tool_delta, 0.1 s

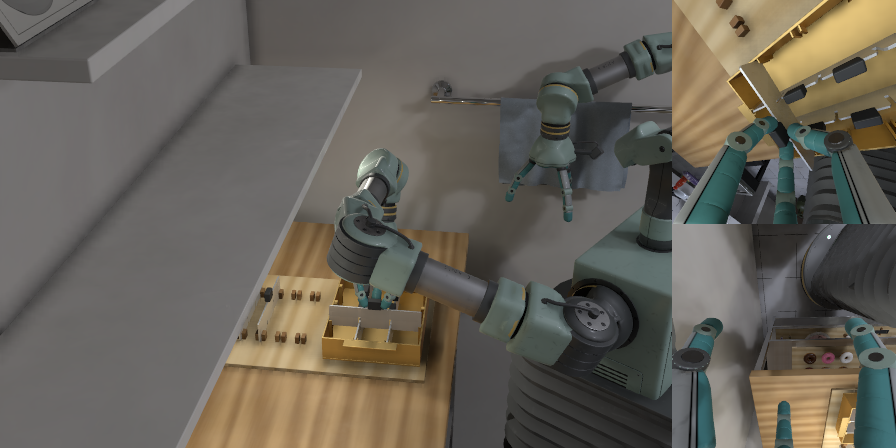R 435 890 1699, 0 100 0, -67 0 -74, 142, tips 0 -82 147, 71 41 147, -71 41 147. L 50 939 1408, -8 94 -34, 17 35 92, 19, tips 0 13 147, 18 -7 153, -19 -7 153. Base. Camera 1911, -1 48 88, 100 3 0

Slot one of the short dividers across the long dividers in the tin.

R500500500 L499509523500500500485t500500500i485502495m515503495 B500500500
